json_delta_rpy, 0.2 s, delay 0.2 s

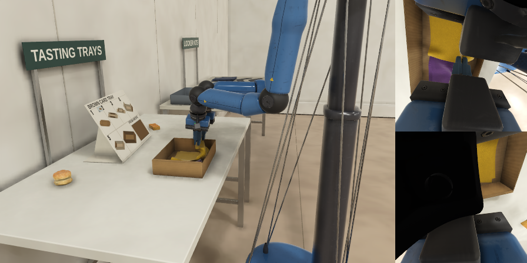R 451 -57 90, 11 1 -99, 99 7 11, 3. L 445 30 97, 13 -27 -96, -99 -9 -10, 3. Base. Camera 45 1291 531, 29 -91 -28, -96 -29 -2

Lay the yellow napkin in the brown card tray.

{"right": {"position": {"x": 19.4, "y": 1.5, "z": -16.2}, "rotation": {"roll": -0.1, "pitch": 1.8, "yaw": 0.0}, "grip": 0.00}, "left": {"position": {"x": 21.2, "y": 2.0, "z": -16.5}, "rotation": {"roll": -0.3, "pitch": 2.1, "yaw": 0.0}, "grip": 0.01}}
